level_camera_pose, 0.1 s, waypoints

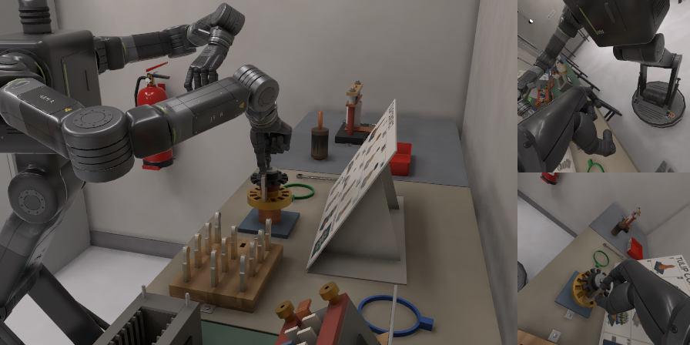R 9 369 1013, 1 100 2, 31 -2 95, 4, tips 15 34 124, 16 60 126, 6 45 63, -10 43 56, -22 41 51. L -154 278 1315, 0 100 0, 55 0 83, 30, tips 16 -16 107, 16 -78 108, 6 -43 74, -10 -40 66, -21 -39 59. Base. Camera 1430, 0 36 93, 100 1 0
R502592503501600502531498595004t500500500i500500500m500500500r500500500l500500500 L461570579500600500555500583030t500500500i500500500m500500500r500500500l500500500 B500500500

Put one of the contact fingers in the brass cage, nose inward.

R502593503501600502531498595000t501509497i501492497l501499501 L461570579500600499555501584030m500500499
